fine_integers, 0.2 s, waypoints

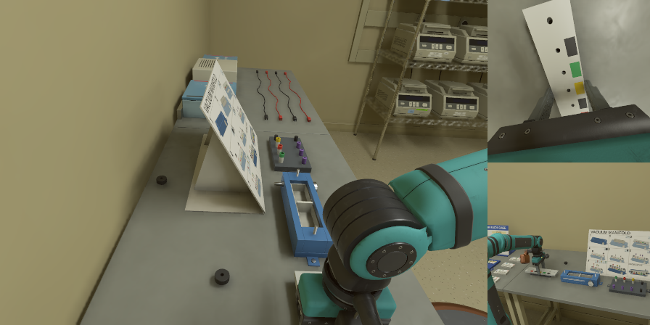R 542 -83 31, 0 0 -100, -97 24 0, 58. Base. Camera 745 104 468, -24 -82 -52, -97 25 6
54179,-8257,3086,19311,-24771,-30,5763,0,0,0

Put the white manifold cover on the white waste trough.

54104,-8223,3078,19234,-24880,87,4758,-50,54,2
